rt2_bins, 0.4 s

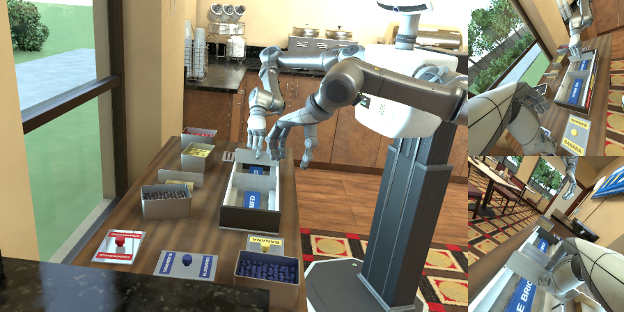R 499 -113 120, 7 18 -98, 37 91 20, 0, tips 17 43 133, 18 55 135, 7 48 68, -11 46 60. L 577 363 303, 0 0 -100, -50 86 0, 57, tips 13 -14 134, 25 -87 136, 7 -87 135, -11 -88 131. Base. Camera 971 1208 660, -26 -89 -37, -97 25 7

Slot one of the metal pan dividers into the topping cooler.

0 128 127 125 128 128 128 254 128 128 128 128 128 128 128 128 128 128 128 128 128 128 128 128 128 128 115 128 128 128 128 128 128 128 128 128 128 128 128 128 128 128
